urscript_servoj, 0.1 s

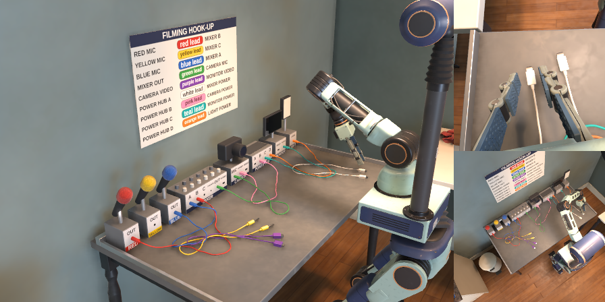R joints 3 61 -57 92 24 63 103, 311 -385 64, -47 -13 -87, -26 96 0, 34. Torso joints 333. Base. Camera -370 1453 899, 57 -73 -39, -79 -61 -3
servoj([0.0579, 1.0691, -0.9979, 1.6128, 0.4255, 1.0920, 1.7939])
rq_move(193)
set_torso([0.333])
set_base([0.000, 0.000, 0.0000])

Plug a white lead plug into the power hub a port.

servoj([0.0619, 1.0745, -0.9959, 1.6081, 0.4293, 1.0955, 1.8005])
set_base([0.000, 0.000, -0.0002])
